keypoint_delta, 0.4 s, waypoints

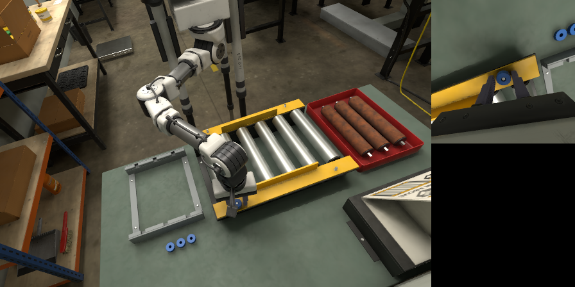R -31 656 316, 0 100 0, -99 0 -14, 35. Base. Camera 768, -11 76 64, 99 15 0

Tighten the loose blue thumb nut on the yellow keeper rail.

R500499500479501489521501510
